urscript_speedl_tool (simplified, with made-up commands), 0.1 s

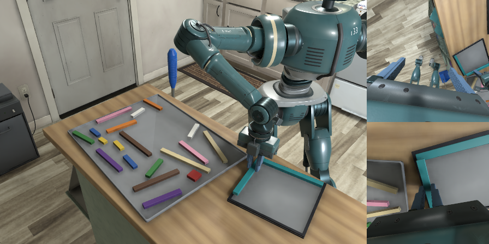R 219 697 722, 0 100 1, 82 1 -57, 16. L 642 420 671, 0 100 0, -99 0 -15, 110. Base. Camera 1602, 0 59 81, 100 0 0

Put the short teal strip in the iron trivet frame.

right: speedl(in_tool([0.000, 0.003, 0.000, -0.03, -0.07, 0.00]), a=5)
right: rq_move(232)
left: speedl(in_tool([0.000, 0.000, 0.000, 0.00, 0.00, 0.00]), a=5)
left: rq_move(0)
set_base([0.000, 0.000, 0.00])
